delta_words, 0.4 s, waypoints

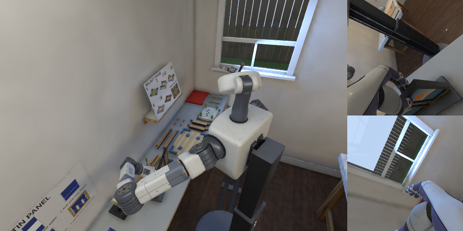R 350 608 1327, -53 -5 85, 80 31 51, 96, tips 15 -12 123, 21 106 124, 4 106 125, -13 107 122, -28 104 102. L -197 1058 732, 6 93 36, -98 -2 22, 12, tips 15 -34 124, 24 -61 125, 6 -61 125, -10 -42 56, -22 -42 51. Base. Camera 1245, -4 61 79, 100 6 0

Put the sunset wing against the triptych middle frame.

R down 1 away 1 L right 4 down 6 near 1 cw 2 close 12t502478491i498511496m500510496r499500501l501501501 B500500500
